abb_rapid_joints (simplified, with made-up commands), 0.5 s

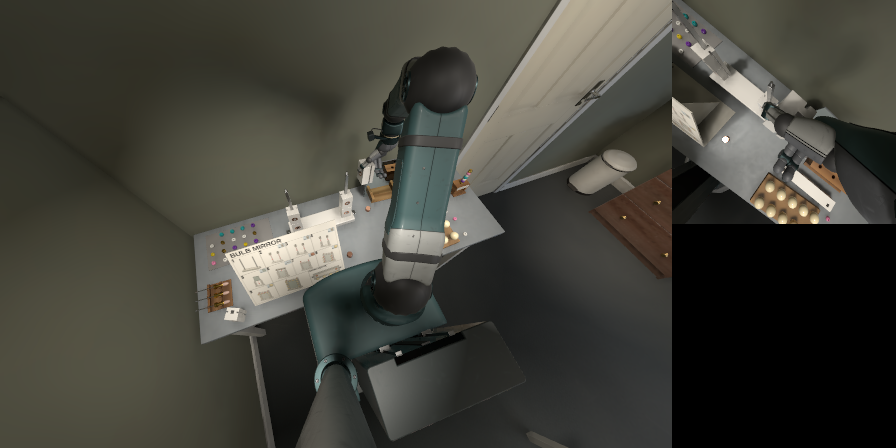R joints 23 36 99 54 -21, 460 -171 379, -71 7 -70, 70 1 -71, 0, tips 84 75 77, 20 41 113, 5 40 110. Torso joints 875. Base. Head -18 62. Camera 1 153 1028, 45 -14 -88, -31 -95 0
MoveAbsJ [23.4,36.3,98.8,53.9,-21.3], v10, fine, tool0;
g_MoveTo 0.0;
Set_thumb [84.4,74.9,77.1];
Set_index [20.2,41.5,112.7];
Set_middle [5.1,39.6,109.7];
Set_torso [875.0];
Set_base [0.0,0.0,0.0];
Set_head [-17.9,62.0];

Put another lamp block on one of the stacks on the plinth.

MoveAbsJ [21.3,36.7,93.5,57.5,-41.3], v80, fine, tool0;
g_MoveTo 0.5;
Set_thumb [65.0,86.5,78.1];
Set_index [20.0,40.1,112.3];
Set_middle [5.0,39.5,109.7];
